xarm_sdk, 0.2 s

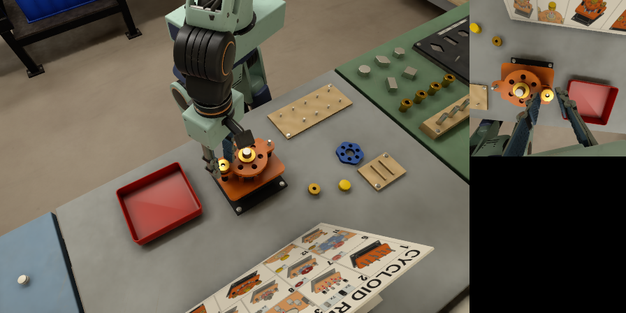R 304 -310 139, 1 -1 -100, 12 -99 1, 38. Base. Camera 566 -515 682, -39 36 -85, 73 69 -4
arm.set_servo_cartesian([303.7, -310.4, 138.8, 179.6, -0.3, 7.1])
arm.set_gripper_position(232)
base.move(0.0, 0.0, 0.0)

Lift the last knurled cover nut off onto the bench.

arm.set_servo_cartesian([303.7, -310.4, 138.8, 179.6, -0.3, -19.9])
